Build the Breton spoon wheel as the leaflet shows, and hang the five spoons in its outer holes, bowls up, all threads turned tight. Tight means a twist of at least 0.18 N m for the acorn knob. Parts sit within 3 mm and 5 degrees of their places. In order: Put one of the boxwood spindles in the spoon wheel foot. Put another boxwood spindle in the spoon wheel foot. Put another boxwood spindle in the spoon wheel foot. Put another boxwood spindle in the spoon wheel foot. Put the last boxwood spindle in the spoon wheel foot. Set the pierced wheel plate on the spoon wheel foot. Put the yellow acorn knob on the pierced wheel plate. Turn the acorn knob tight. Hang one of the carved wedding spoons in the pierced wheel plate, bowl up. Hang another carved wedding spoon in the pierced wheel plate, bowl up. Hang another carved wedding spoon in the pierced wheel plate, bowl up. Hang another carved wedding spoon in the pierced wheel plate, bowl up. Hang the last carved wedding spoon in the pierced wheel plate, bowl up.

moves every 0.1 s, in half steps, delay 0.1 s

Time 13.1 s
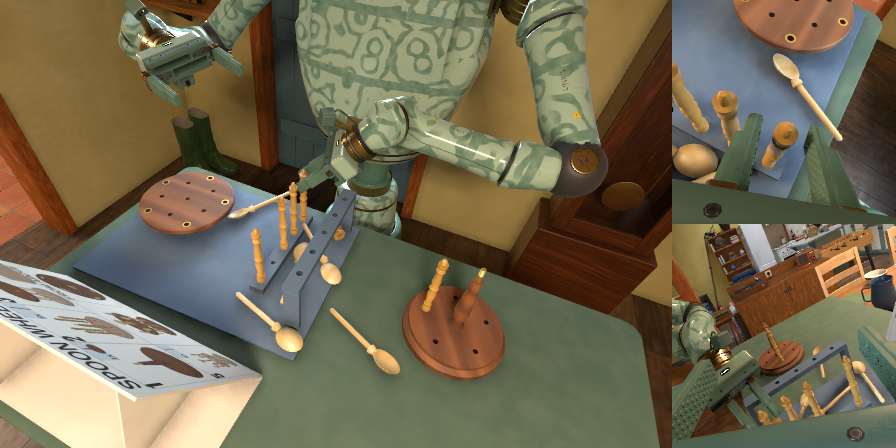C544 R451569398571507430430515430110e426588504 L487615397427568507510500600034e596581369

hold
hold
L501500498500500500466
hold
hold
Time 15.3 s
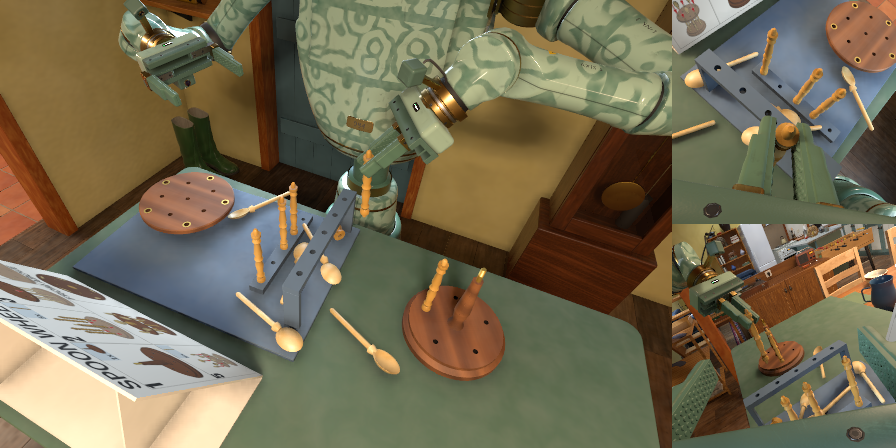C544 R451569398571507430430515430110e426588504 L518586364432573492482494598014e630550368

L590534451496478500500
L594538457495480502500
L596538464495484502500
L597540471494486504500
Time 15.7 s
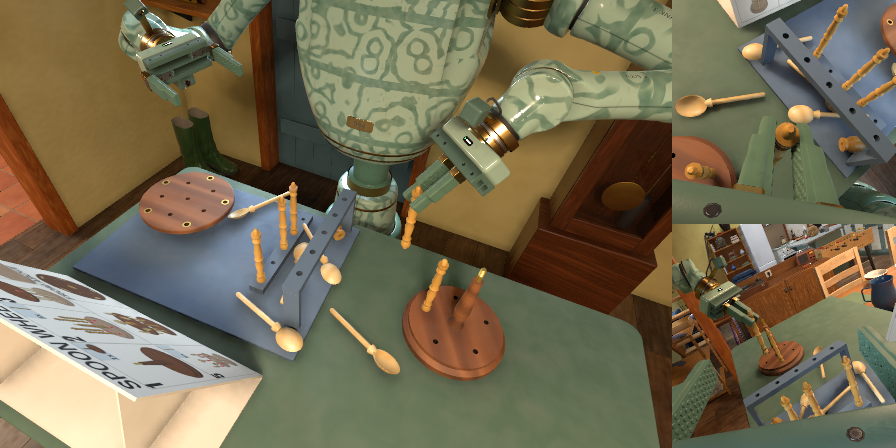C544 R451569398571507430430515430110e426588504 L537593354434572479467497594014e645543381

L596540473494486504500
L594540474494486504500
L574542482497488503500
L540542490
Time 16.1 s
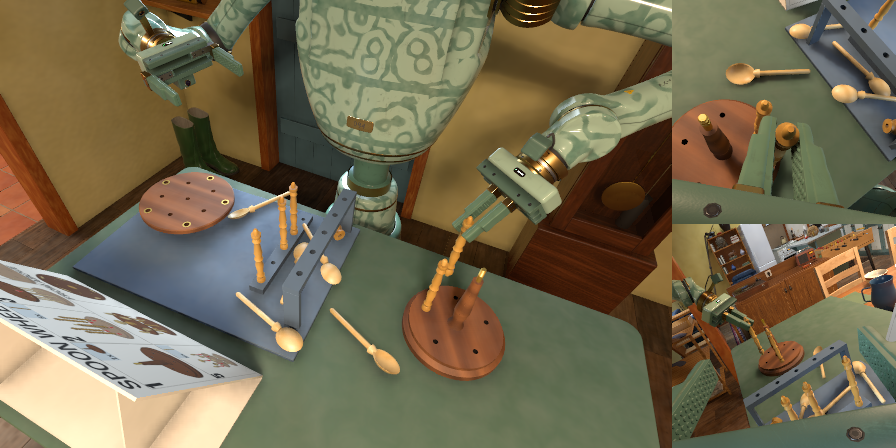C544 R451569398571507430430515430110e426588504 L556602349434569469458500591014e653534392

L514534497
hold
L500502500
hold
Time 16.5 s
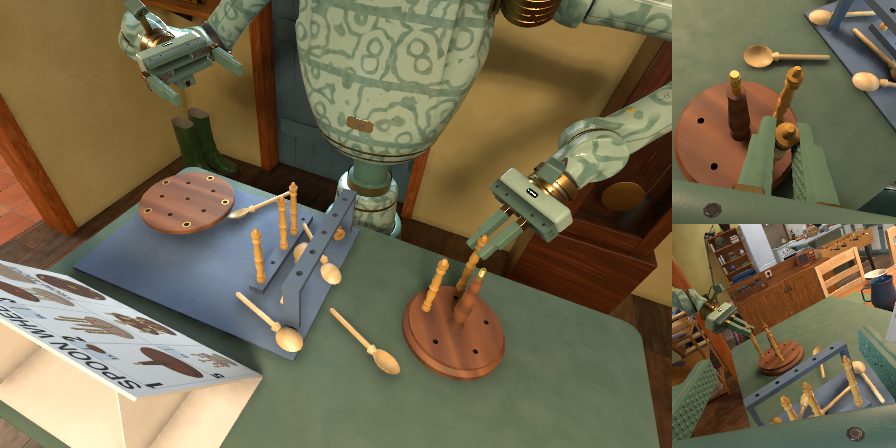C544 R451569398571507430430515430110e426588504 L559607348434568468456500590014e653535392

hold
L500506500497500501500
L500514500
L501522498
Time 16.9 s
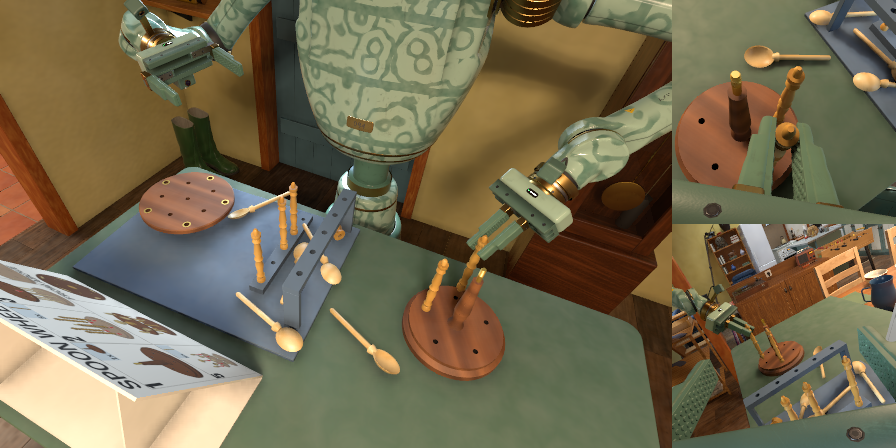C544 R451569398571507430430515430110e426588504 L559608348434568468456500590014e653536392

L501526498
L500524500
L500518500
L501512503
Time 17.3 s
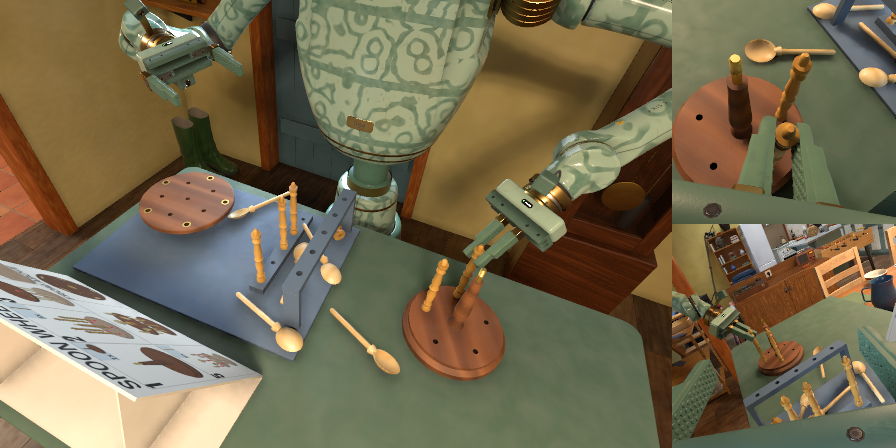C544 R451569398571507430430515430110e426588504 L559613347434568467456500590014e652538390

L501508503498500499500
L500504500
hold
hold
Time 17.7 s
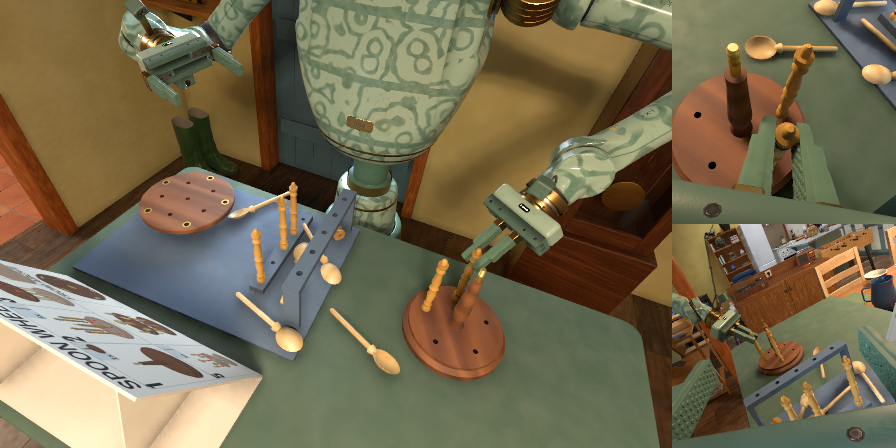C544 R451569398571507430430515430110e426588504 L559614347434567467456501590014e652539390

L500500500500500500520
hold
hold
hold
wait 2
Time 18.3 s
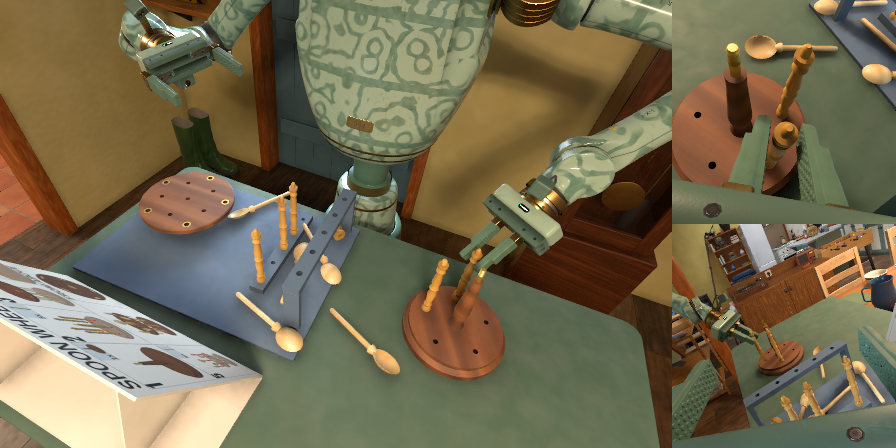C544 R451569398571507430430515430110e426588504 L559615347434567467456501590034e652539390

hold
hold
L507494503
L516482508
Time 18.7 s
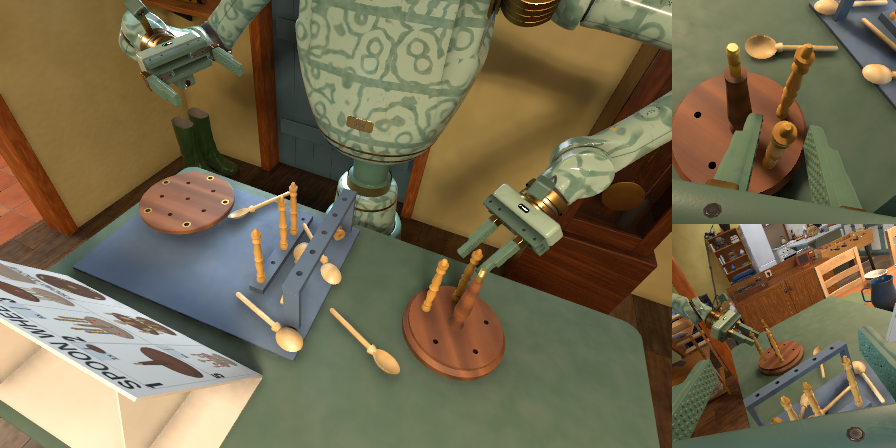C544 R451569398571507430430515430110e426588504 L560614347434568467456501590034e652538390

L520464510
L513442505501500503500
L493426495503498503500
L469412481503498503500
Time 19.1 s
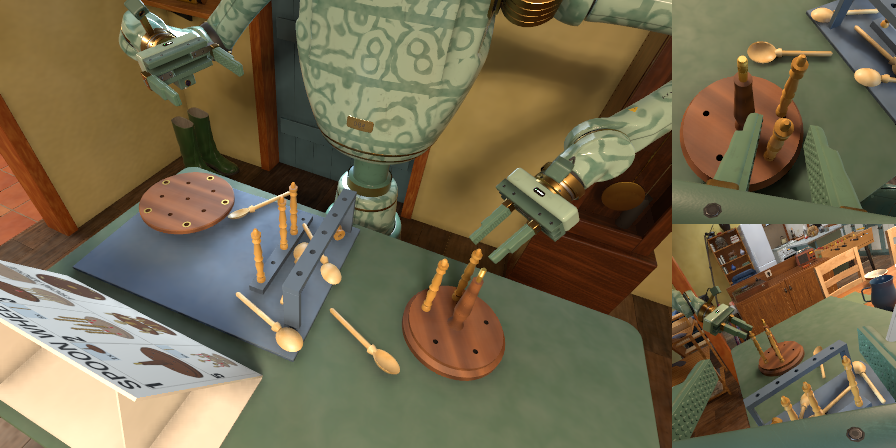C544 R451569398571507430430515430110e426588504 L562603348433567467455500590034e655531395

L451410477502500505500
L445412476504500506500
L443424482504500506500
L437442491
